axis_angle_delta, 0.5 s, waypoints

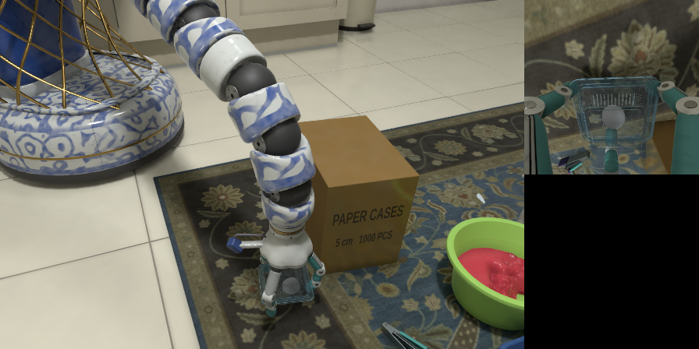R 756 -493 66, 0 0 -100, 20 98 0, 91, tips 0 -57 146, 50 29 147, -40 22 146. Camera 858 -1006 693, -22 79 -58, 96 27 0

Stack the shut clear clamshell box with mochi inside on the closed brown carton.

position: 0.0 -0.1 4.9; rotation: -0.44 0.88 -0.18 0.1; gripper: 7.6; thumb: 0.0 0.4 0.0; index: -0.5 -0.5 0.1; middle: 0.3 -0.2 0.0
